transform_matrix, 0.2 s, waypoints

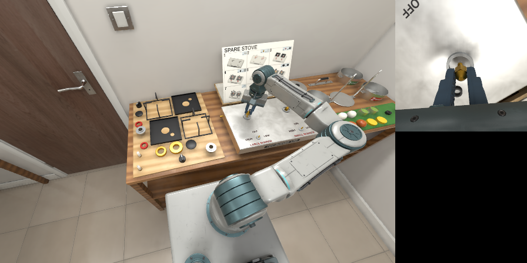R 488 -271 114, 1 0 -100, 57 82 1, 15. Base. Head -14 54. Camera -6 133 729, 57 -14 -81, -24 -97 0
matrix: -0.824 0.566 0.010 0.488 0.566 0.824 0.001 -0.271 -0.008 0.007 -1.000 0.114; gripper: 0.015
base: 0.000 0.000 0.000
head: -0.237 0.948

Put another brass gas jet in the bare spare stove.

matrix: -0.824 0.566 0.010 0.487 0.566 0.824 0.002 -0.271 -0.008 0.007 -1.000 0.102; gripper: 0.000
